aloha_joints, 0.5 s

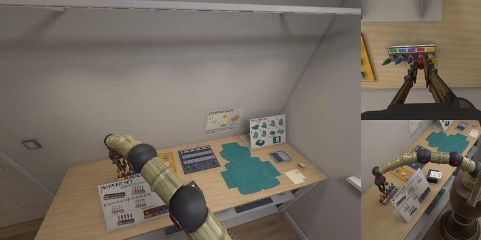R joints -27 55 16 49 0 59 32, 742 363 152, 1 1 -100, 9 100 1, 16. Torso joints 361. Base. Camera 63 166 1017, 75 -28 -60, -35 -94 1
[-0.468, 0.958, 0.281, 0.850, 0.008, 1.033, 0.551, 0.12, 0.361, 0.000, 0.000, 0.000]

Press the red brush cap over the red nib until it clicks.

[-0.469, 0.979, 0.292, 0.848, 0.008, 1.004, 0.551, 0.00, 0.361, 0.000, 0.000, 0.000]
